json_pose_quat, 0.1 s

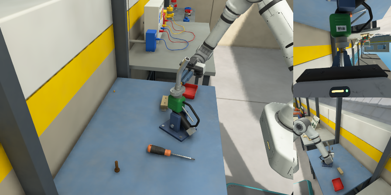R 526 -92 244, 34 89 -30, -93 36 -1, 10. Base. Camera 448 816 744, 22 -81 -55, -97 -26 0
{"arm": {"position": [0.526, -0.092, 0.244], "rotation": [0.490, -0.459, 0.663, 0.332], "gripper": 0.010}, "base": [0.000, 0.000, 0.000]}

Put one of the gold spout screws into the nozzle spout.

{"arm": {"position": [0.527, -0.092, 0.242], "rotation": [0.490, -0.459, 0.662, 0.332], "gripper": 0.007}}
